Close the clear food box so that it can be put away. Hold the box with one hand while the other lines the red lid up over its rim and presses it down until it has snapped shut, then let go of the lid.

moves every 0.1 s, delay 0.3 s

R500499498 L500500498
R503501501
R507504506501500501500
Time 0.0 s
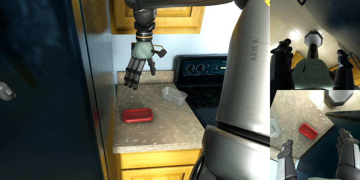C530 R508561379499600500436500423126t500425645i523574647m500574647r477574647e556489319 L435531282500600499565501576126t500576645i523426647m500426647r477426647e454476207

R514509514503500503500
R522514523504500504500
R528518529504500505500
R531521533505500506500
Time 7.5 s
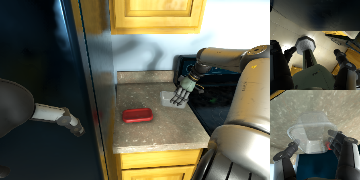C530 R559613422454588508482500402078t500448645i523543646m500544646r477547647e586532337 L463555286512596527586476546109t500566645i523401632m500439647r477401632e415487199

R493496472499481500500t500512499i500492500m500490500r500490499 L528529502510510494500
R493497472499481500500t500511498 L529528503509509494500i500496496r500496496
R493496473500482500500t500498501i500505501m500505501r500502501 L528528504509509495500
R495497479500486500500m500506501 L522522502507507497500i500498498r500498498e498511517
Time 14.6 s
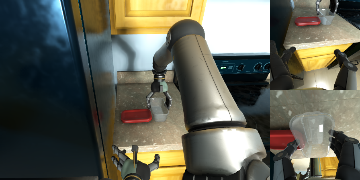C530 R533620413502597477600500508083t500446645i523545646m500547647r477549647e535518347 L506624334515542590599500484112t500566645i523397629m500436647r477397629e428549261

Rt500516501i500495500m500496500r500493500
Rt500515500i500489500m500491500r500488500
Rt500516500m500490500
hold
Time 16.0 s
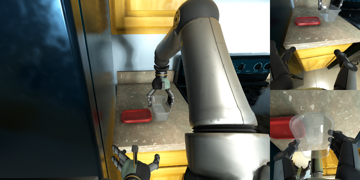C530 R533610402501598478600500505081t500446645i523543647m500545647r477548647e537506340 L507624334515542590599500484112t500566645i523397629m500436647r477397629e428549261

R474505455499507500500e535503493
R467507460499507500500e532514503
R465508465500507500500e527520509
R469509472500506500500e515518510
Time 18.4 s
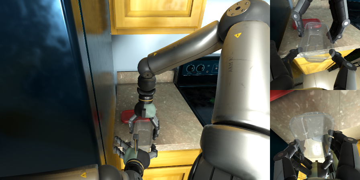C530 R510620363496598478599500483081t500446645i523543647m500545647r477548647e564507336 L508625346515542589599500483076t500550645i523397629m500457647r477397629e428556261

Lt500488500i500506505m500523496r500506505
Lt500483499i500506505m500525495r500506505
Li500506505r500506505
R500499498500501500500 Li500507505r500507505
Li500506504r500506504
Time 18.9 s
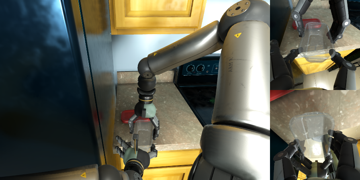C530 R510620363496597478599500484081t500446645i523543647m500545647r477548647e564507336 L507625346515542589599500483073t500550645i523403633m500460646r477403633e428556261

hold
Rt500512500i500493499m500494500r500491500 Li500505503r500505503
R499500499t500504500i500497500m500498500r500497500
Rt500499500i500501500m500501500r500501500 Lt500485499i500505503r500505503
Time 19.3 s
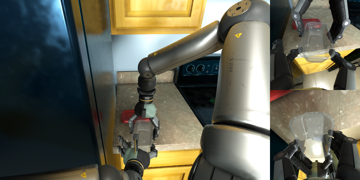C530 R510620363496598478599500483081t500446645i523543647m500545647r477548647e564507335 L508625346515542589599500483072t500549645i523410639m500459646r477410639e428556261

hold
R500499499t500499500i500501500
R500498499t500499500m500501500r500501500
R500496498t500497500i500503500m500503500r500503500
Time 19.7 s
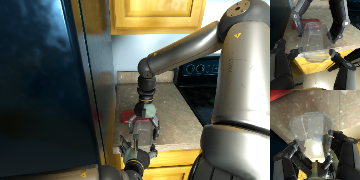C530 R510620363496597478599500483084t500445645i523545647m500547647r477550647e564508336 L507625346515542589599500483072t500549645i523415642m500459646r477415642e428556261

R500491498500500500500t500494500i500509500m500509500r500507500
R500484499t500493500i500514500m500513500r500511500
R500473502500503500500t500491500i500514500m500516499r500511500
R501466505500506500500t500491500i500513500r500510500
R502475510500511500500t500492500i500510500m500508500r500508500
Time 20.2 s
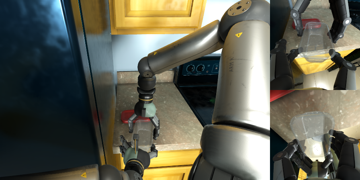C530 R510619362496597478599500483091t500442645i523548647m500551647r477554647e564507335 L508625346515542589599500483072t500550645i523416643m500459646r477416643e428556261

R502489515500516500500t500494500r500504500
R502498518499519500500
R502499518499519500500t500499500
R502498517500518500500
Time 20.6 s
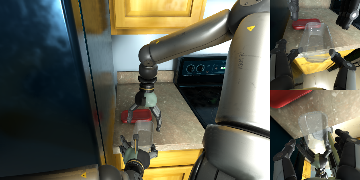C530 R510607366494598479596501474116t500433645i523565647m500567646r477567647e566503331 L508625346515542589599500483072t500550645i523416643m500460646r477416643e428556262

R502498517501518500500t500501500
R502498517500519500500
R502498517500519500500
R502498518500518500500
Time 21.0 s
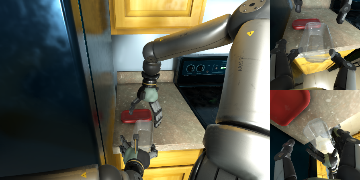C530 R511607374487597480585500448121t500430645i523568647m500569647r477568647e568507333 L508625346515542589599500483072t500550645i523416643m500460646r477416643e428556261

R502498517500518500500
R502498517501519499500
R502499517501518499500
R502499517500518500500
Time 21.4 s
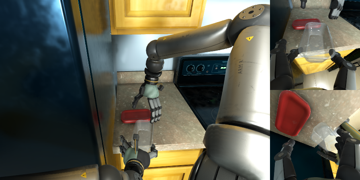C530 R511606383482597484567500426120t500430645i523568647m500568647r477568647e570510335 L508625346515542589599500483072t500550645i523416643m500460646r477416643e428556261

R501498517500518501500
R501498517501519500500
R502498517501519500500
R502498516500517500500
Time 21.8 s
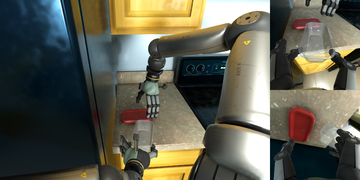C530 R512606391479597489543500410120t500430645i523568647m500568647r477568647e570514337 L508625346515542589599500483072t500550645i523416643m500460646r477416643e428556261

R502498515500515500500
R501498510501511500500
R500498505501507500500
R500498501
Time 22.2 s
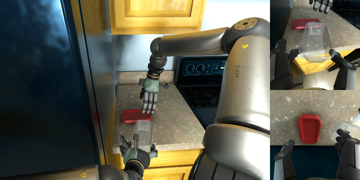C530 R512606399476597496517500401120t500430645i523568647m500568647r477568647e571517339 L507625346515542589599500483072t500550645i523416643m500460646r477416643e428556261

R501499499500501500500
hold
hold
R498500498500500498500t500501500i500499500m500499500r500499500
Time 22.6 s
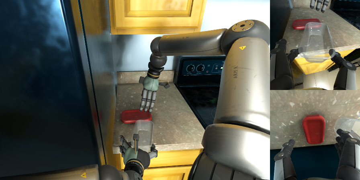C530 R513606403476597499505500400120t500430645i523568647m500568647r477568647e570518339 L508625346515542589599500483072t500550645i523416643m500460646r477416643e428556261

R494503498501500496500t500504500i500496500m500496500r500496500
R489508499501500493500t500504501i500499500m500498500r500498500
R485512499500501490500t500500499
R482516499500501486500t500501500i500501500
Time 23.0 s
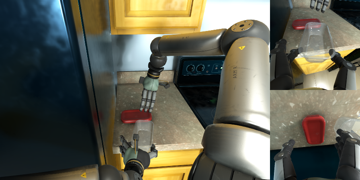C530 R512606403477597499505500400120t500431645i523568647m500568647r477568647e569517340 L507625346515542589599500483072t500550645i523416643m500460646r477416643e428556261

R480519499501501485500t500504501i500497500m500497500r500497500
R482524499501500487500t500500499i500499500m500499500r500499500
R487526498501500490500t500501500
R493524498501500493500t500506501i500498501m500498501r500498501
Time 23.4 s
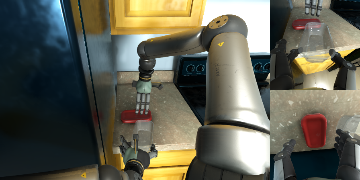C530 R507612403492600499504500400115t500433645i523566647m500566647r477566647e555515343 L507625346515542589599500483072t500550645i523416643m500460646r477416643e428556261

R497520498500500496500t500499500i500500499m500500499r500500499
R499515498t500502501i500499500m500499500r500499500
R500510499t500505501i500498500m500497500r500497500
R500505499t500498499i500500499m500501500r500501500
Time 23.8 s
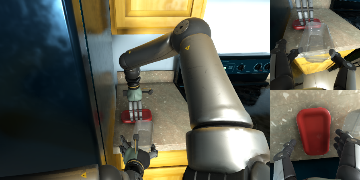C530 R501623403508600500503500400111t500435645i523565647m500564647r477564647e538517347 L508625346515542589599500483072t500550645i523416643m500460646r477416643e428556261

hold
Ri500501500
Ri500501500
Rt500502500i500497501m500499500r500499500
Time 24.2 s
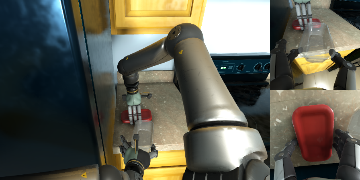C530 R500628403510600500503500400106t500438646i523563647m500562647r477562647e536520348 L508625346515542589599500483072t500550645i523416643m500460646r477416643e428556261

R500499497t500506500i500493500m500495500r500495500
R499500496501499500500t500509500i500490500m500492500r500492500
R499500497t500511500i500489500m500490500r500490500
Ri500489500m500489500r500489500
Rt500501500i500501500m500489500r500489500
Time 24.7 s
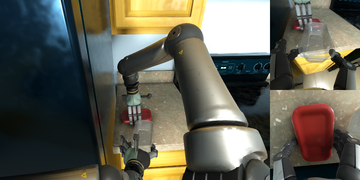C530 R500629403510600500503500400108t500436645i523561647m500562647r477562647e536520348 L508625346515542589599500483072t500550645i523416643m500460646r477416643e428556261

Rt500498501i500499500m500501500r500501500
Rt500506501i500497500m500501500r500500501
Rt500515502i500493501m500499501r500498501
Ri500493501m500494501r500494501
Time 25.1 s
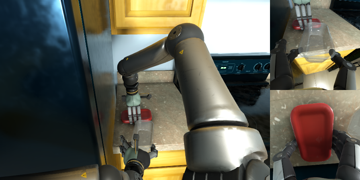C530 R500629403510600501504500400094t500441645i523553646m500553647r477553647e536520348 L508625346515542589599500483072t500550645i523416643m500460646r477416643e428556261

Rt500515501i500489500m500489500r500489500
Ri500488500
hold
Ri500490500m500492500r500491500
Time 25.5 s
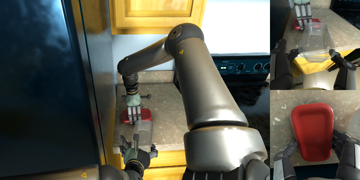C530 R500629403510600501504500400093t500443646i523553647m500554647r477554647e536520348 L508625346515542589599500483072t500550645i523416643m500460646r477416643e428556261

hold
R500498499t500519500i500489500m500491500r500490500 Lt500488500i500501500m500519497r500501500
R500492499t500526499i500486500m500487500r500487500 Lt500496500m500507500
R501485498500499500500t500527499i500485500 Lt500501500i500499500m500499500r500499500
R502473496499495501500t500528499i500483500m500485500r500484500 Li500499500r500499500
R503465494499491501500t500528499e508487493 Lm500501500
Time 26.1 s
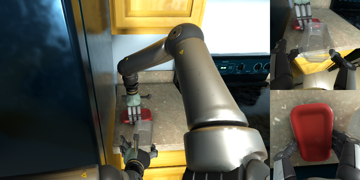C530 R500629403510600501504500400092t500442645i523552646m500552647r477552647e536520348 L508625346515542589599500483073t500550645i523417643m500459646r477417643e428556261

R505463493499486501500e512488492 Lt500499500
R507468492499483501500e510487491 Lt500496500i500483487r500483487
R507473492499482501500e507486491 Lt500492500i500483488m500507499r500483488
R507480491498482500500e508492494 Lt500490500i500493495m500512499r500493495
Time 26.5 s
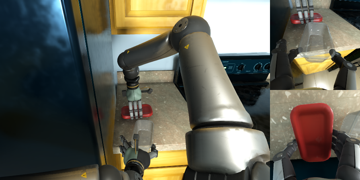C530 R501619402509600501511500401092t500442645i523552646m500552647r477552647e539515345 L508625346515542589599500483076t500551645i523416643m500457647r477416643e428556261

R507489491498482500500e510499498 Li500505504m500513499r500505504
R507495491498482501500e510500499 Li500506505m500511499r500506505
R507497492498482501500 L501499502t500493500i500507505m500510499r500507505e500505500
R507498491498482500500 L501499505i500502501m500508499r500502501e499510500
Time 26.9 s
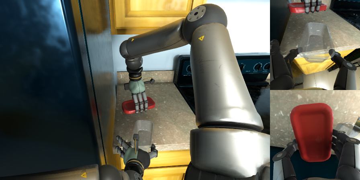C530 R504607399507600501537498407092t500442645i523552646m500552647r477552647e545509342 L508625346515542589599500483074t500549645i523402633m500458646r477402633e428556261

R506498491499482500500 L501499509t500494500e499513501
R506498491499482501500 L502499512t500495500i500496497m500506500r500496497e503511501
R507498491498482501500 L503499514i500493495r500493495e505510502
R508499491498482500500 L504499513t500496500m500506500e505513501
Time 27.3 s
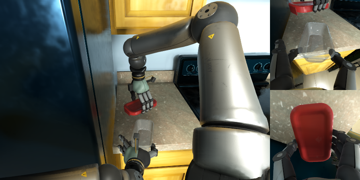C530 R507606396506600500561496421092t500442645i523552646m500552647r477552647e549508340 L508625348515542589599500483074t500549645i523412640m500458646r477412640e428558261

R507498492498482500500 L503499510500500500500t500495500i500493495m500508499r500493495e503515500
R506497492498482500500 L501499506i500495496m500509499r500495496e500511500
R506498491498482500500 L500500503t500494500i500497498r500497498e501507500
R507498491499483500500e505500499 L500501500m500508500e501505500
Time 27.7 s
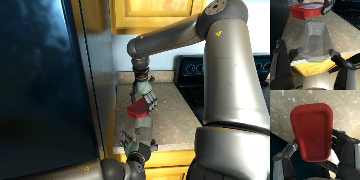C530 R510606393506600499581495442092t500442645i523552646m500552647r477552647e552506338 L509625354515542589599500483075t500549645i523411640m500457647r477411640e429563262

R507498492499483499500e507503501 L500502499t500495500i500497498m500507500r500497498e501504500
R506499492498485499500 L500503499i500497498m500506500e501504500
R504499495499489500500 Lt500496500m500506500r500498498
R502498496500493500500 Li500498498r500498498
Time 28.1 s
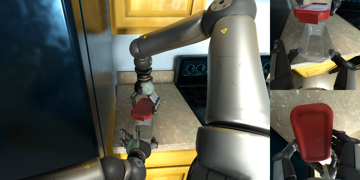C530 R513605390506600498594494466092t500442645i523552646m500552647r477552647e555504336 L509625356515542589599500483074t500549645i523408638m500458646r477408638e429566262

hold
L500500498
R500499499500500500500
hold
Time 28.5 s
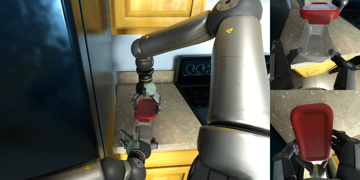C530 R514605388507600498598493483092t500442645i523552646m500552647r477552647e557504335 L509626356515542589599500483074t500549645i523406637m500457646r477408638e429567261

R500499498 Lt500494500i500495496m500510499r500495496
R499499494 Lt500488500i500496497m500519498
R498500489 Lt500481499i500497498m500529495r500497498
R497501480 Lt500480498i500499500m500529494r500499499
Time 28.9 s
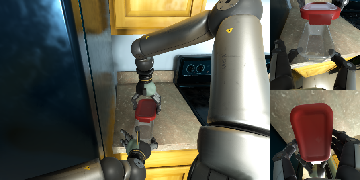C530 R514605388507600498598492484092t500442645i523552646m500552647r477552647e556504335 L509626356515542589599500483074t500549645i523409639m500457646r477410639e429567261

R496502472 Li500501501r500501500
R495502468 Lt500481498m500526495r500502501
R494502469 Lt500483499i500503502m500525496r500505503
R495501478 Lt500484499m500523496r500507504
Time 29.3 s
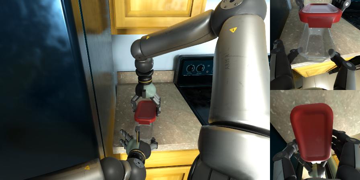C530 R514606383507600498598492483092t500442645i523552646m500552647r477552647e559504334 L509626356515542589599500483072t500548645i523408638m500459646r477408638e429567261

R497500486 Lt500485499
R499500492 Li500502501m500522496r500505503
Lm500522497r500504502
hold
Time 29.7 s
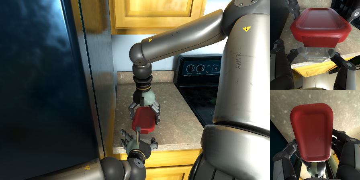C530 R511607372507600499598493484092t500442645i523552646m500552647r477552647e563503333 L509626356515542589599500483072t500548645i523411640m500458646r477413641e429567262

Li500503502
Lr500502501
hold
R500499498 Li500501500
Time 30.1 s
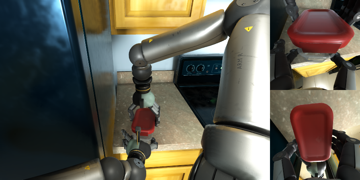C530 R511607370507600498598493483092t500442645i523552646m500552647r477552647e563504332 L509626356515542589599500483072t500548645i523413641m500458646r477419644e429567261

R499503498500500501500
R498506498
R499508498500499501500 Li500502501m500523496r500501500
R499508499 Li500504502
